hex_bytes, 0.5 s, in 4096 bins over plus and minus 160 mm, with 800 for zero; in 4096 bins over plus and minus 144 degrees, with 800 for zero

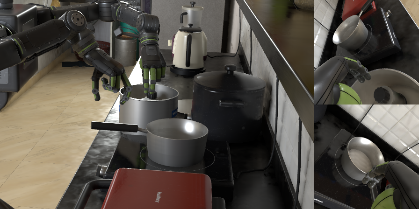R -110 417 1371, 0 100 0, 98 0 -19, 56, tips 15 11 124, 24 83 126, 7 82 126, -10 40 66, -22 39 60. L -13 469 1670, 1 100 0, -20 0 98, 54, tips 15 -13 124, 24 -80 125, 7 -83 125, -10 -41 65, -21 -40 59. Base. Camera 635, 1 30 95, 100 -4 0

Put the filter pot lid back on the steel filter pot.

80B7FE7FD8008008006938008008008008008008008008008008008008008008003F8C117757FD7FF6917488008008008008008007F282A800800800800805802812800800800
